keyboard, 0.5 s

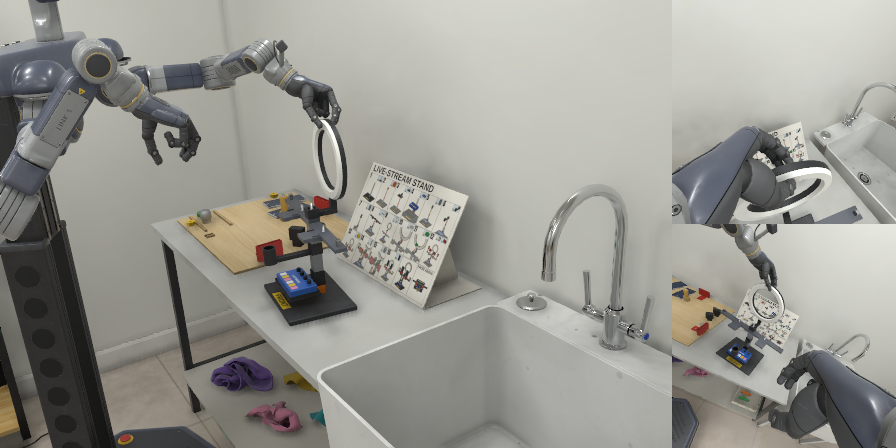R -347 333 1305, -8 98 16, 90 0 44, 35, tips 15 22 125, 23 71 125, 7 72 125, -10 41 66, -22 39 59. L -53 368 1658, 20 81 -55, -93 -1 -36, 14, tips 14 -31 124, 24 -60 125, 6 -60 125, -10 -43 56, -22 -42 51. Base. Camera 828, -3 36 93, 100 8 0

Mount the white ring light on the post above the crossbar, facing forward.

L> z8 thumb -2 23 6 index 2 -14 3 middle 0 -15 4
